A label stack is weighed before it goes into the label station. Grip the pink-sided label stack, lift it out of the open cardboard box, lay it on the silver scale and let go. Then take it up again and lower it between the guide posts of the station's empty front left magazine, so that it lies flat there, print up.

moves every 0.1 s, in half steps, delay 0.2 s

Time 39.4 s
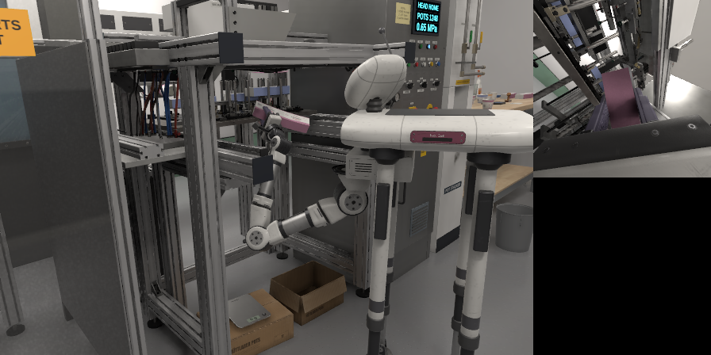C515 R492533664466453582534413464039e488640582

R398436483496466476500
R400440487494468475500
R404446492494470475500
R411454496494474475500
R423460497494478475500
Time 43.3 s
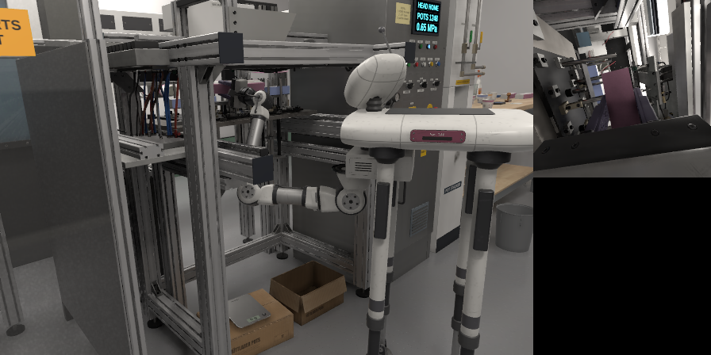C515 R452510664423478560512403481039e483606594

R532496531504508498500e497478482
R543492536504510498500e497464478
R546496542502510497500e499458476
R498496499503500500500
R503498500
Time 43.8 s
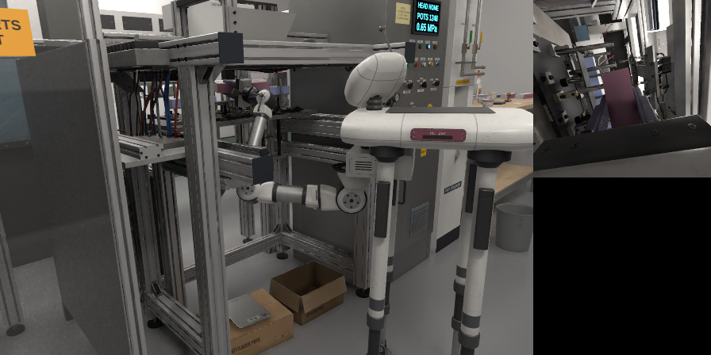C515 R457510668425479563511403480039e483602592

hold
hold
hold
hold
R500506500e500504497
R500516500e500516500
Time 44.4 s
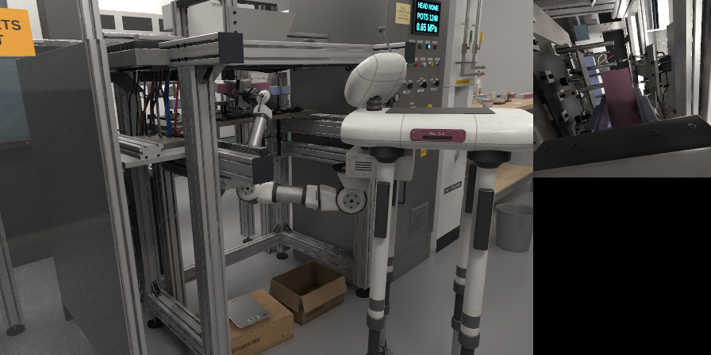C515 R457510668425478563511403480039e483603592

R500520500e500520500
R500512500e500516503
Re500508503
hold
hold
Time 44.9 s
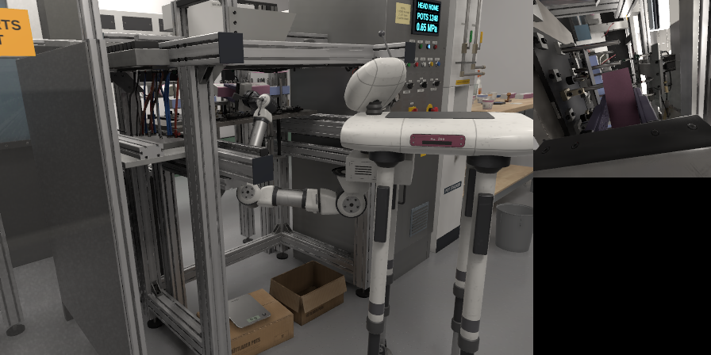C515 R457513668425478563511403479039e483606591

R505498504502502497500
R524498524502514497500
R548498549501528498500
R565498560501534498500
R571498562501534498500e509506537
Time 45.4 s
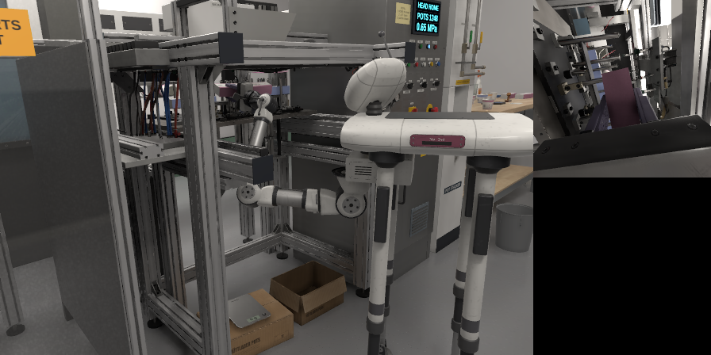C515 R460513672430478568509403478039e483606592

R570498556503530500500e510504539
R564498548503524500500e505502532
R545498533501516498500e507498523
R531496522501510498500e505498517
R514498511e503502510
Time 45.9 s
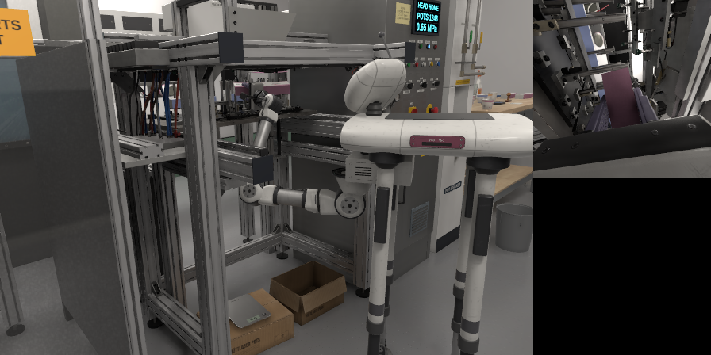C515 R477513685449478583504403476039e485607600

R505500504e502500507
hold
hold
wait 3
R498496499
hold
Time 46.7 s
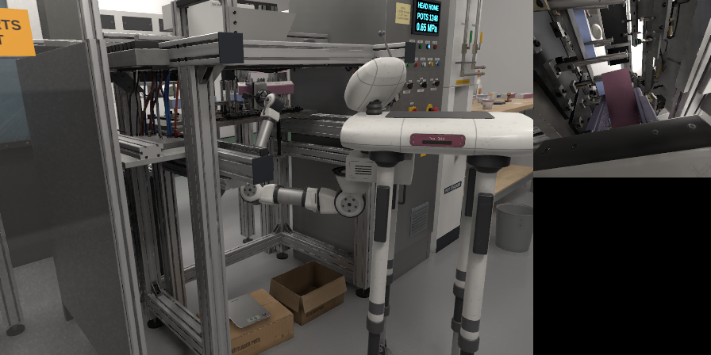C515 R480513688452478585503403476039e486607602

hold
hold
R498480503501498498500
R492458507501494498500
R490444510502490497500
R485442509502488497500
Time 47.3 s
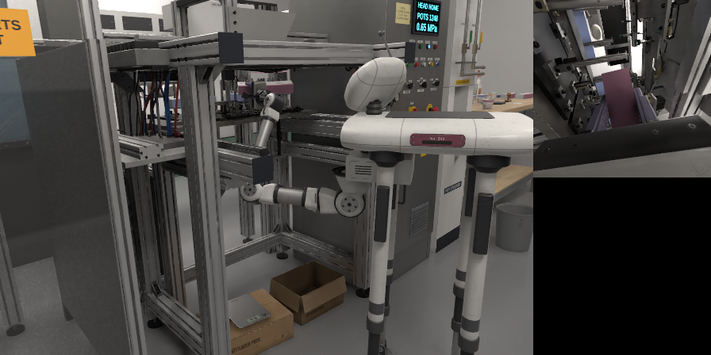C515 R479511688451478584503403476039e486603603

R477446507500488497500
R466452501495486496500
R451470494492484494500e512454502
R442484489489484494500e505460481
R436492485488486496500e500458464
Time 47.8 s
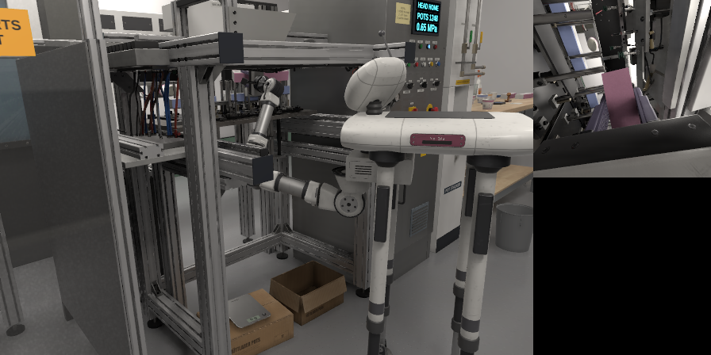C515 R474499690442480579504402478039e488591605

R437492480488486496500
R441494478487484494500
R442496477488482493500
R442492469489480494500
R445494466489480494500
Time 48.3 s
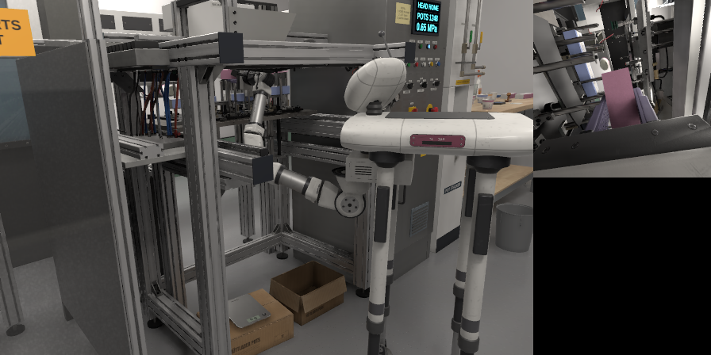C515 R458496686431491572503400491039e490580599

R448494466489480494500
R451494466489480494500
R452496470488480493500
R460500473487482490500
R467502481489484488500
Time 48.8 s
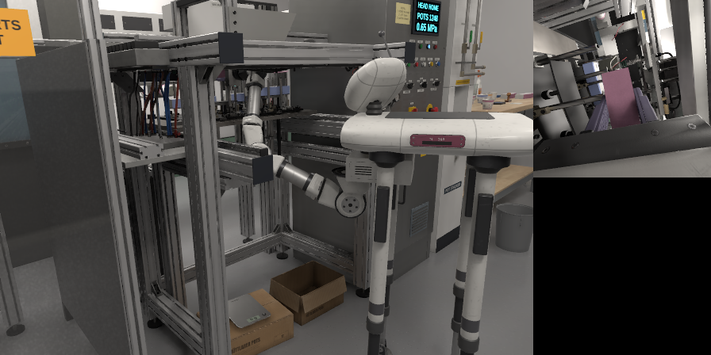C515 R444495678419502559499400502039e492571596

R470502484490484487500
R474502487490488490500
R483500489492490491500
R491500493
hold
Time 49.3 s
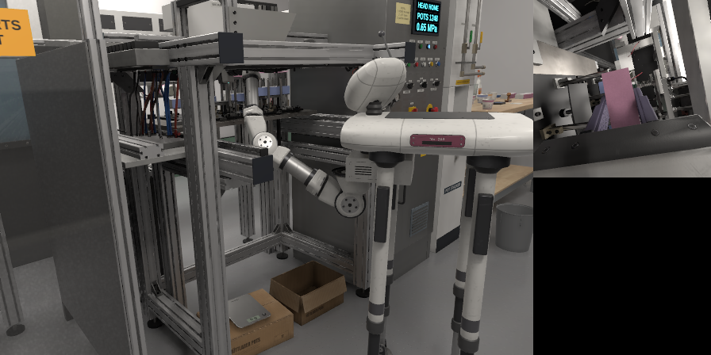C515 R435496673412517545488402514039e499561598

hold
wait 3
R502498501503500500500
hold
hold
hold
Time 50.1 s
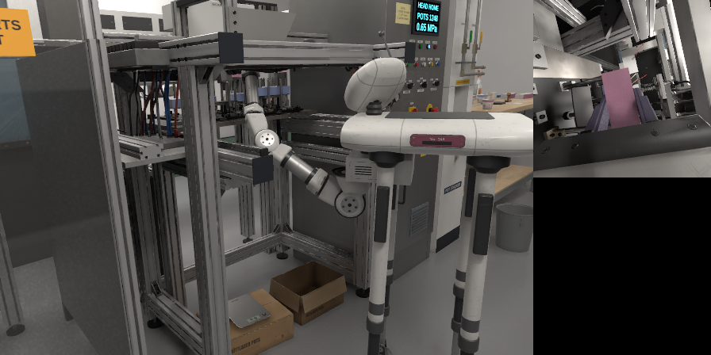C515 R434496672412519543487402515039e499561599

R502500501501500498500
R499502504501500496500
R498502509499502494500
R495502509499502494500
R494502508500500497500
R492502507
R494500508
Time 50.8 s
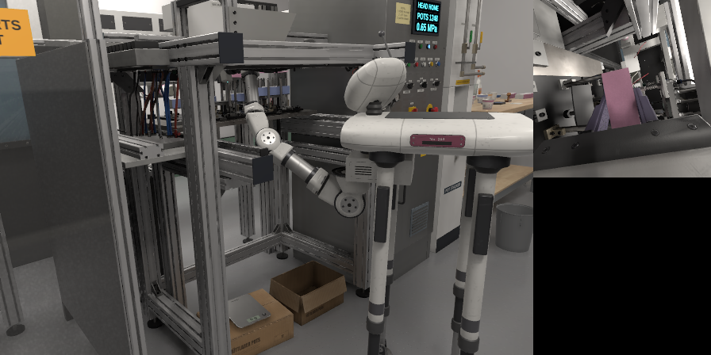C515 R433497674413522544484403517039e500560600

R495500509501500498500
R495500509e506500515
R494500508e504502514
R494500508
R494500508
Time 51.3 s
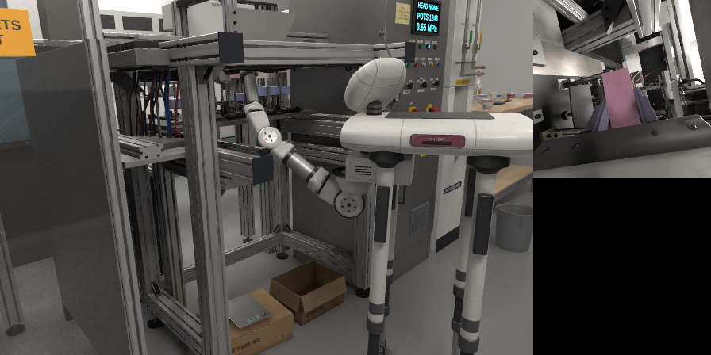C515 R431498676413523543484403518039e502559603

R495500509
R493502509
R493500509
R494500508
R495500506
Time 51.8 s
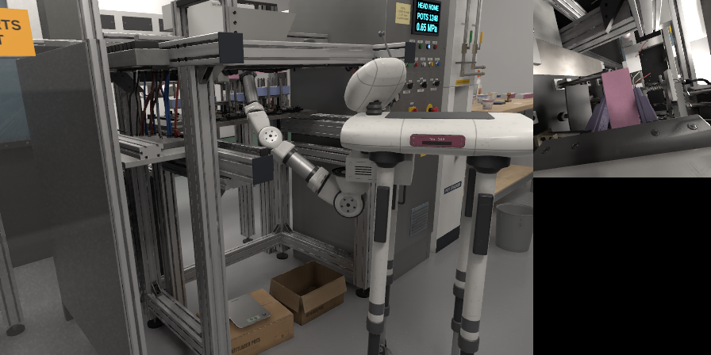C515 R429498678413523543483403517039e503559605

R494500508
R495500509
R495500509
R495500509504500501500
R495500509506500505500
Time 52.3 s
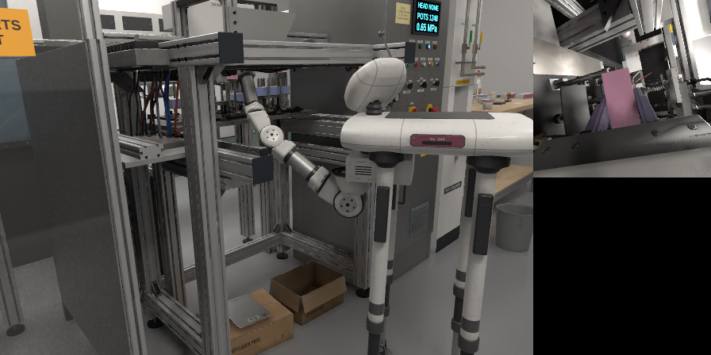C515 R427499680413523543483403517039e504558607

R495500509511500509500
R500500500500500497500
hold
hold
R500500500
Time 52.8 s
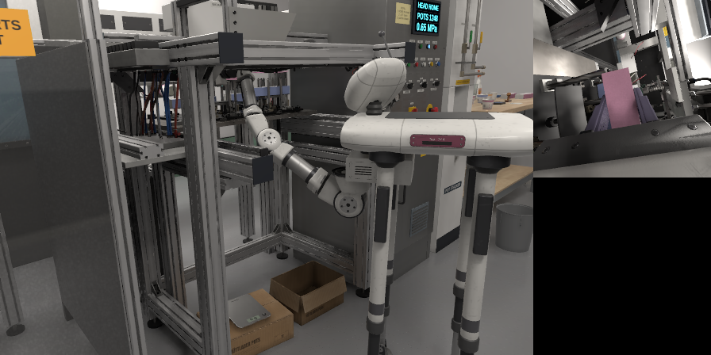C515 R427499681412519543487402515039e502560606

hold
hold
R500500500503500500500
R500498500506500502500
R499498502509500505500
R499498502511500506500
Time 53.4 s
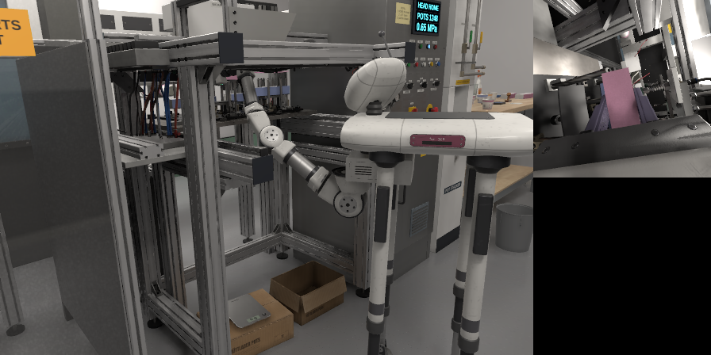C515 R427499681412521543485402516039e503560606

R499498502511500506500
R499498502511500506500
R499500502511500506500
R500500503511500506500
R500502503511500506500
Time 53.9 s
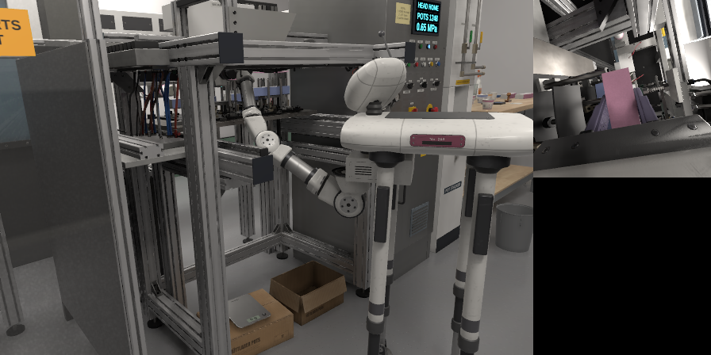C515 R426499681411512545490401509039e498565604

R500504503508500506500
R502504501508500506500
R502506501506500505500
R502506501506500502500
R502508501505500504500
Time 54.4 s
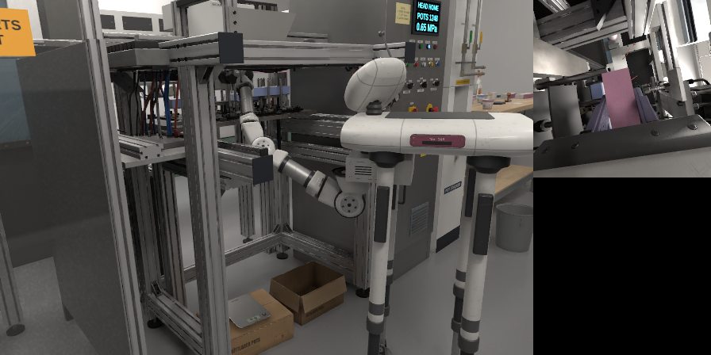C515 R426500681411505545496400502039e495569602

R502506501
hold
R502498501503500500500
hold
hold
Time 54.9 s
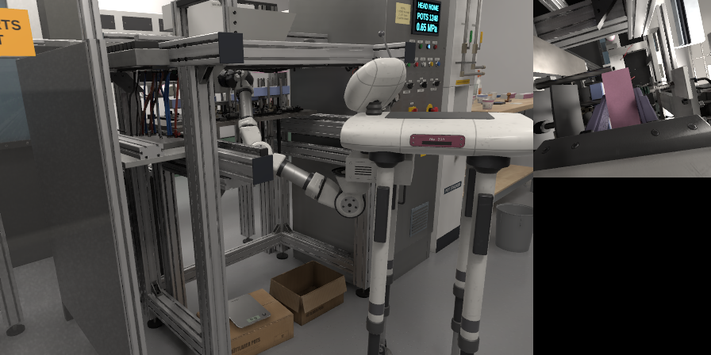C515 R426502681411501545498400500039e493572600

R503496500
Re507494501
Re513496506
Re517500511
R502498501e514502511
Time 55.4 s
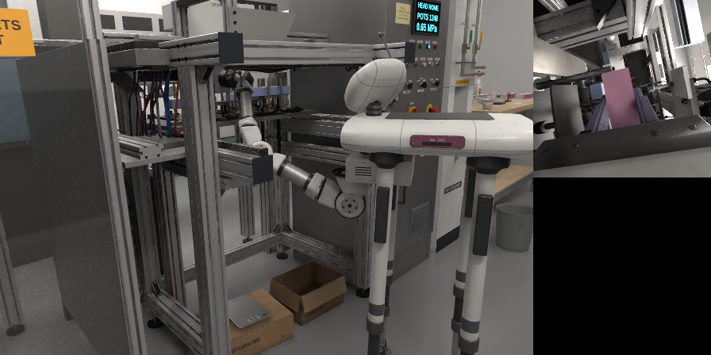C515 R426502681411501545498400500039e493572600

Re509502507
hold
hold
hold
R502500501
R502512501e502514501
